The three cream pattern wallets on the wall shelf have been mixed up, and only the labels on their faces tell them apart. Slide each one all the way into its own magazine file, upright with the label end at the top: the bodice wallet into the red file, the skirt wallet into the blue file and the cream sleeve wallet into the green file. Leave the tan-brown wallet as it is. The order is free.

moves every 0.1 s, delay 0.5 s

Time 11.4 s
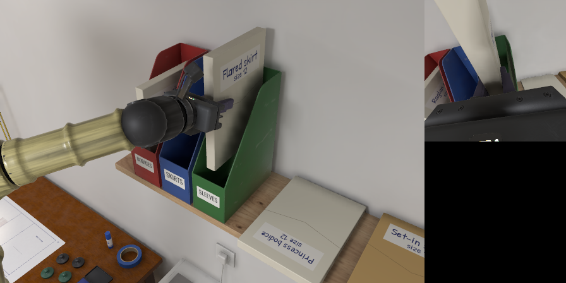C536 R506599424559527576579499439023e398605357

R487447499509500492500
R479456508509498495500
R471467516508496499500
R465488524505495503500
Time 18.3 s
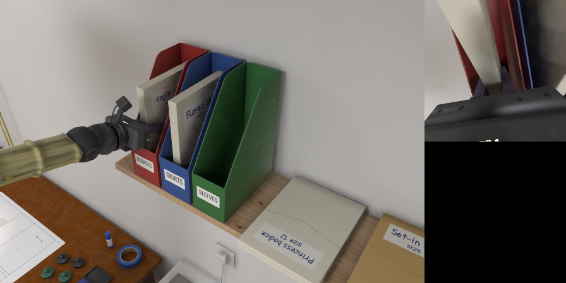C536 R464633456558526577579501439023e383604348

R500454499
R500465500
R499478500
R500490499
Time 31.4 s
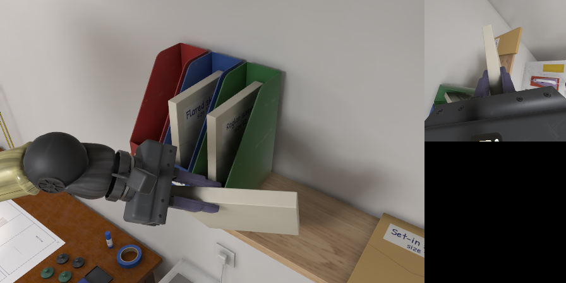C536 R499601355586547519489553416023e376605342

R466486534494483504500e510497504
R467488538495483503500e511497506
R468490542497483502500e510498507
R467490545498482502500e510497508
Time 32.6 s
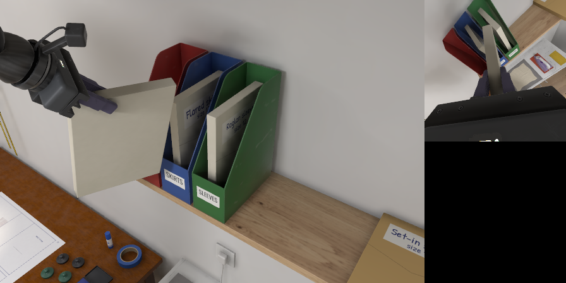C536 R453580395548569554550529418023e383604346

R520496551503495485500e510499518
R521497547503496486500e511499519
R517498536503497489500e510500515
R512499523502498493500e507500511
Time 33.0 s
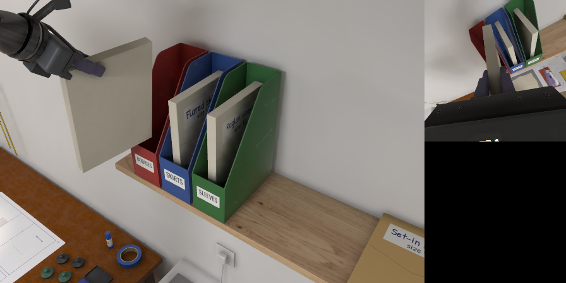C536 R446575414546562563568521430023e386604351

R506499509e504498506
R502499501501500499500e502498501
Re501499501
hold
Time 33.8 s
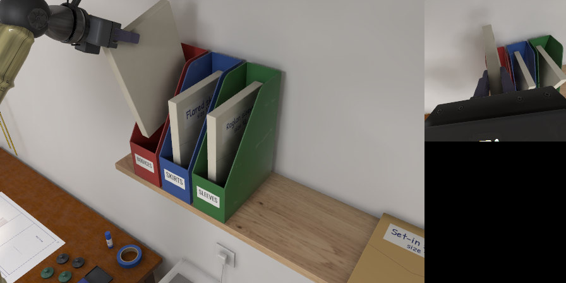C536 R457572446555543572579500439023e392605361

R513530519493500506500
R513533517493500506500
R511534514493500505500e506502513
R509535512494500504500e502501508
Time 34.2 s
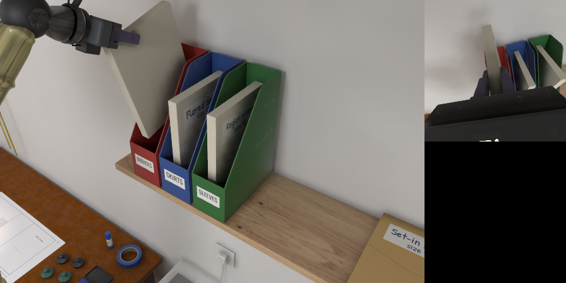C536 R457572446555543571579500439023e393605362

R508536511495500504500e500500502
R506530506497500503500
R503522503
R500516500
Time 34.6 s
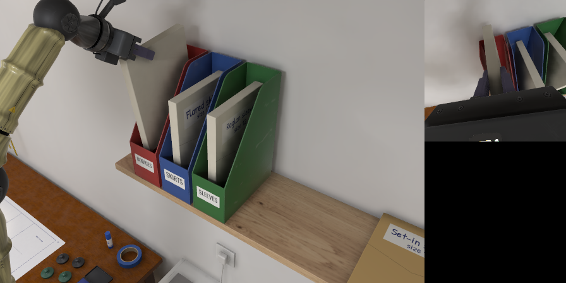C536 R463587454550557565579501438023e399606369

R498511499499500501523
R499506499
hold
hold
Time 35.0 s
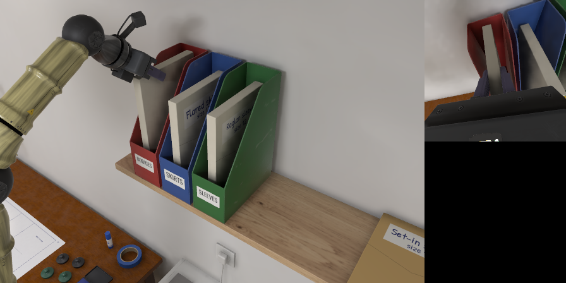C536 R467602459547565560579501438023e399607371

hold
hold
hold
hold
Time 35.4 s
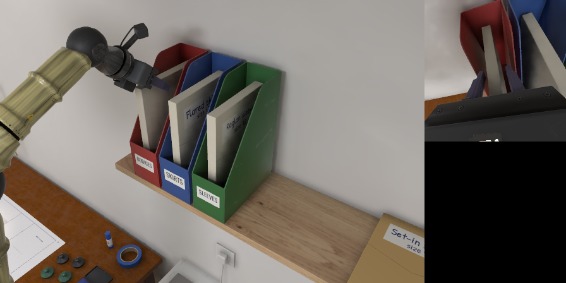C536 R466607459546565560579501438045e397606368

hold
hold
hold
hold
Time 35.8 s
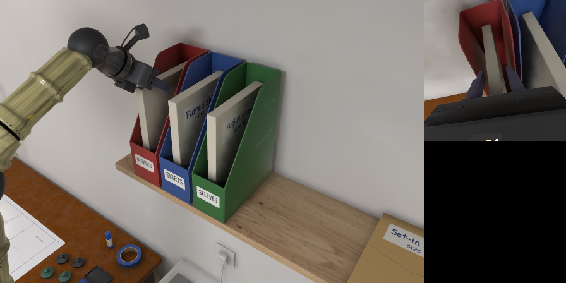C536 R467608459546566560579501438046e397606368

hold
hold
R494491492
R488482485500500500520
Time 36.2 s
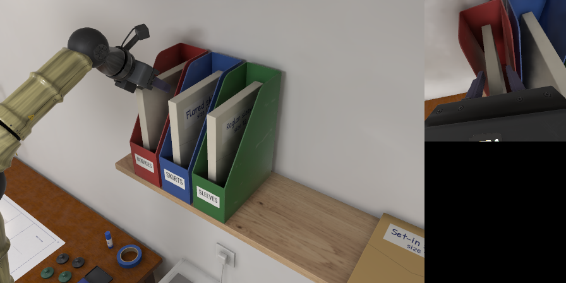C536 R467608459546566560579501438046e397606368

R485471481
R486463481500500500523
R491469488
R497480495
R499490499
hold
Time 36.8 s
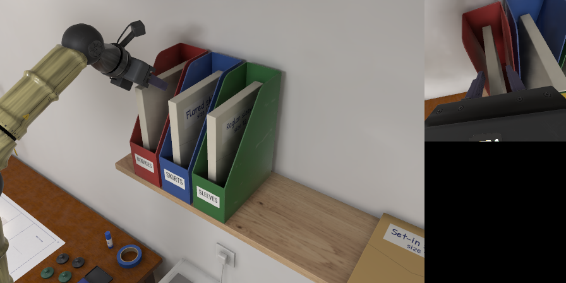C536 R465605457546566560579501438047e396606367

hold
R500500499
hold
hold
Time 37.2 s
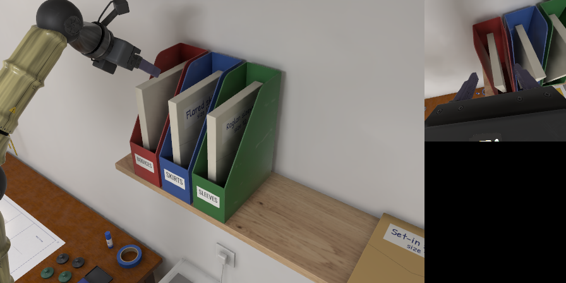C536 R460591451546566560579501438080e398606369

hold
hold
hold
hold
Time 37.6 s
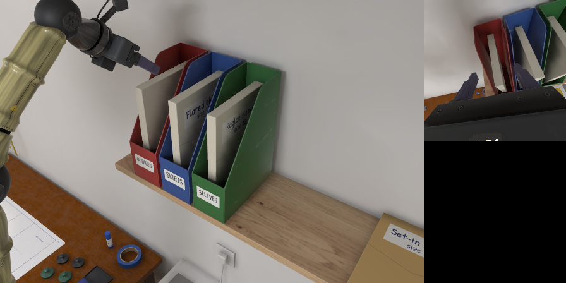C536 R460590450546566560579501438080e398606370

hold
hold
hold
hold
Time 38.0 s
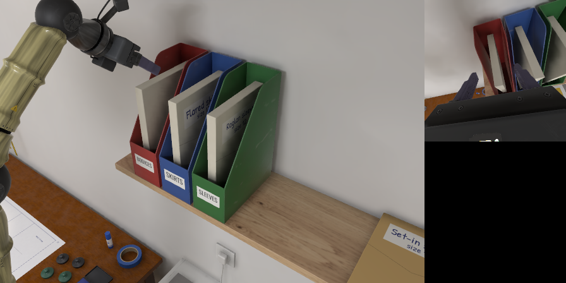C536 R460591450546566560579501438080e398606370

hold
hold
hold
hold
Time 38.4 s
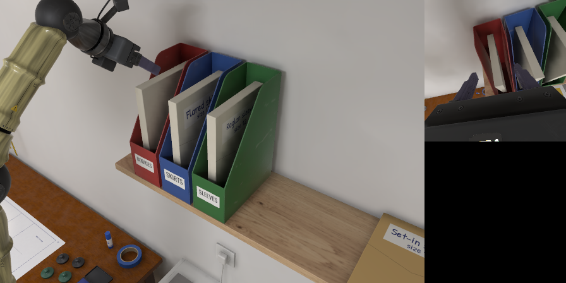C536 R460591450546566560579501438080e398606370

done
